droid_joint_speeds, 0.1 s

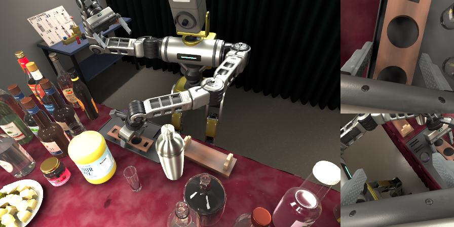R joints 98 80 -34 111 -40 92 6, 281 -250 364, 32 75 -58, 83 -52 -20, 110. L joints 89 -8 -88 47 -74 74 -47, 507 -152 28, -7 -41 -91, -99 16 0, 77. Torso joints 407. Base. Camera 965 271 694, -66 -31 -68, -35 93 -9

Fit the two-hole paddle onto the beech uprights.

[0.01, 0.00, 0.00, 0.00, 0.00, 0.00, 0.01, 0.00, 0.00, 0.03, 0.00, 0.06, -0.01, -0.02, 0.03, 0.66, 0.000, 0.000, 0.000, 0.00]
